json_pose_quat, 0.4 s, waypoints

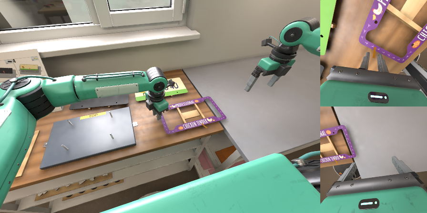R 429 -551 174, 0 0 -100, 0 -100 0, 110. L 502 -116 34, 0 0 -100, -95 -32 0, 24. Base. Head -16 48. Camera 130 -25 526, 64 -18 -75, -28 -96 0
{"right": {"position": [0.429, -0.551, 0.174], "rotation": [0.001, -1.000, 0.000, 0.002], "gripper": 0.110}, "left": {"position": [0.502, -0.116, 0.034], "rotation": [0.002, -0.811, 0.585, -0.001], "gripper": 0.024}, "base": [0.000, 0.000, 0.000], "head": [-0.281, 0.839]}

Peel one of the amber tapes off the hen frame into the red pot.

{"right": {"rotation": [0.000, -1.000, 0.000, 0.001]}, "left": {"position": [0.502, -0.116, 0.029], "rotation": [0.001, -0.811, 0.584, -0.002]}, "head": [-0.282, 0.838]}
